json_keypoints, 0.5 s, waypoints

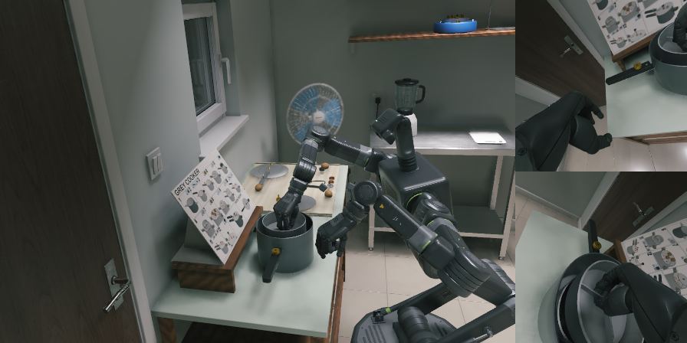R 525 83 130, 4 -3 -100, 73 68 1, 0, tips 15 41 124, 24 54 125, 5 54 125, -10 43 56, -22 41 51. L 419 364 202, 0 0 -100, -100 -9 0, 19, tips 15 -23 125, 15 -70 125, 6 -43 75, -10 -40 66, -22 -39 60. Base. Camera 604 1409 911, 1 -93 -38, -100 2 -7
{"right": {"points": [520.2, 87.0, 250.0, 517.5, 76.5, 130.1, 532.2, 90.2, 130.3], "thumb": [14.6, 41.0, 123.9], "index": [23.8, 53.6, 124.7], "middle": [5.2, 53.9, 124.9], "ring": [-9.8, 42.8, 55.9], "little": [-21.7, 41.4, 51.1]}, "left": {"points": [418.8, 364.1, 322.5, 399.9, 362.1, 202.4, 438.5, 365.6, 202.5], "thumb": [15.0, -23.0, 124.6], "index": [15.0, -70.2, 125.3], "middle": [5.9, -43.2, 74.6], "ring": [-10.0, -40.3, 66.0], "little": [-21.6, -39.0, 59.7]}, "base": [0.0, 0.0, 0.000]}

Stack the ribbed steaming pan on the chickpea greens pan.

{"right": {"points": [519.5, 86.8, 222.0, 517.0, 76.4, 102.0, 531.7, 90.1, 102.2], "thumb": [16.9, 59.4, 116.2], "index": [21.8, 45.4, 121.8], "middle": [5.0, 44.2, 119.9], "ring": [-10.0, 42.2, 56.1], "little": [-21.0, 40.6, 51.9]}, "left": {"points": [418.3, 364.1, 322.8, 399.3, 362.1, 202.7, 438.0, 365.7, 202.8], "thumb": [15.2, -22.9, 124.8], "index": [15.1, -70.2, 126.0], "middle": [5.8, -43.3, 74.7], "ring": [-10.3, -40.3, 66.7], "little": [-21.3, -39.7, 59.3]}}
